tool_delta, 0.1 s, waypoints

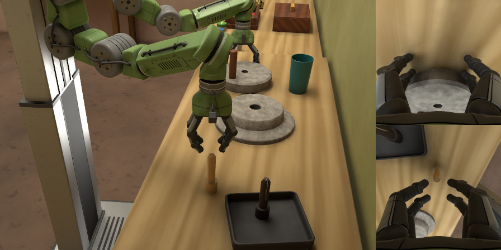R 51 577 819, 0 100 0, -100 0 1, 37, tips 18 -27 147, 18 26 147, -18 26 147, -18 -26 147. L 212 694 1544, 0 99 -12, 100 0 -1, 101, tips 18 59 146, 18 -58 147, -18 -58 147, -18 59 147. Base. Camera 1646, -1 54 84, 100 1 0

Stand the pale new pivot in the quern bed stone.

R500499503500501500498t500502500i500497500m500498500r500503500 L499500500499499501499t500500500i500500500m500500500r500501500 B500500500
